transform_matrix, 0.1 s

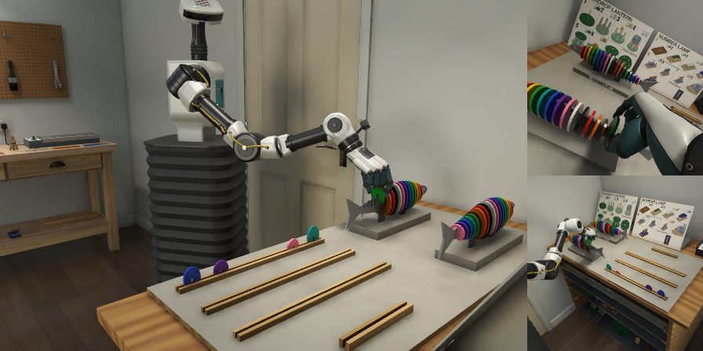R 676 -333 134, 16 17 -97, 80 -59 3, 25, tips 15 19 124, 15 74 125, 6 45 62, -10 42 56, -22 42 51. Base. Camera 653 -1526 439, -25 94 -22, 97 26 -1
matrix: 0.573 0.804 0.159 0.676 0.786 -0.594 0.174 -0.333 0.234 0.025 -0.972 0.134; gripper: 0.025; thumb: 0.015 0.019 0.124; index: 0.015 0.074 0.125; middle: 0.006 0.045 0.062; ring: -0.010 0.042 0.056; little: -0.022 0.042 0.051
base: 0.000 0.000 0.000

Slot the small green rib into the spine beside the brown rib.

matrix: 0.573 0.804 0.159 0.676 0.786 -0.594 0.174 -0.333 0.234 0.025 -0.972 0.128; gripper: 0.010; thumb: 0.015 0.031 0.122; index: 0.016 0.062 0.123; middle: 0.006 0.044 0.063; ring: -0.010 0.042 0.057
